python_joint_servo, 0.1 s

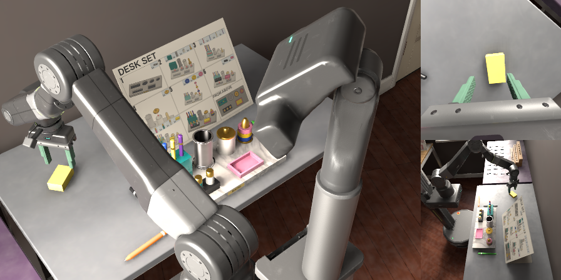R joints -10 63 61 0 57 -117, 693 49 884, -1 -1 -100, 79 61 -1, 62. Torso joints 528. Base. Camera -416 381 1926, 59 -45 -67, -62 -78 -2
arm.servo_j([-0.182, 1.093, 1.066, -0.006, 0.987, -2.039])
arm.gripper.move(0.062)
torso.move(0.528)
base.move(0.000, 0.000, 0.000)

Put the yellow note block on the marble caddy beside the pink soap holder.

arm.servo_j([-0.186, 1.114, 1.024, 0.000, 1.002, -2.055])
